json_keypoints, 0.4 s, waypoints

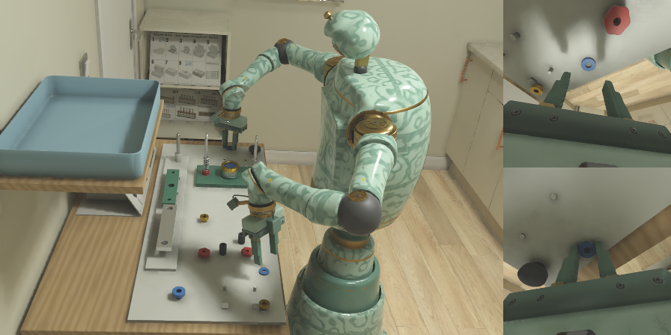R 406 -322 25, -1 0 -100, 87 -50 -1, 27. L 324 358 70, -14 15 -98, -71 -71 0, 52. Base. Camera 474 1469 964, -7 -86 -50, -100 5 7
{"right": {"points": [407.3, -322.0, 144.5, 385.9, -310.0, 24.7, 426.8, -333.4, 24.3]}, "left": {"points": [341.2, 340.6, 187.1, 298.4, 332.8, 69.6, 349.4, 383.9, 69.8]}, "base": [0.0, 0.0, 0.000]}

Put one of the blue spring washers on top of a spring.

{"right": {"points": [444.4, -227.9, 258.5, 425.1, -217.1, 138.7, 461.7, -238.2, 138.3]}, "base": [-0.1, 0.0, 0.000]}
